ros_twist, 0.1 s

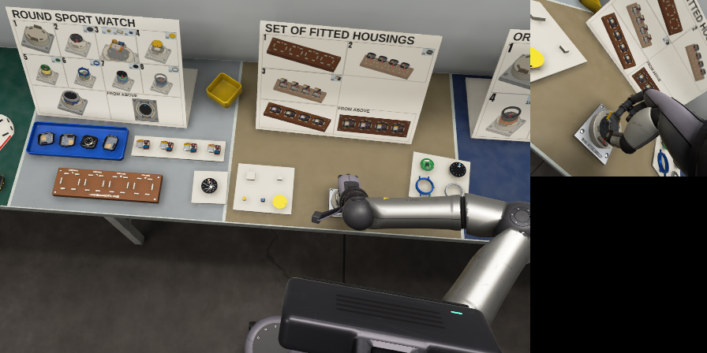R 444 -77 45, 0 0 -100, 100 -8 0, 5, tips 14 25 91, 15 49 92, 6 38 54, -8 36 48. Base. Camera 65 110 1165, 36 0 -93, -3 -100 -1

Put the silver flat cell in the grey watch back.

twist: {linear: {x: -0.004, y: -0.005, z: -0.006}, angular: {x: 0.00, y: 0.00, z: 0.00}}
gripper: {position: 0.000}
thumb: {thumb_x: 0.000, thumb_y: 0.000, thumb_z: 0.000}
index: {index_x: 0.000, index_y: 0.000, index_z: 0.000}
middle: {middle_x: 0.000, middle_y: 0.000, middle_z: 0.000}
ring: {ring_x: 0.000, ring_y: 0.000, ring_z: 0.000}
cmd_vel: {linear: {x: 0.000, y: 0.000}, angular: {z: 0.00}}
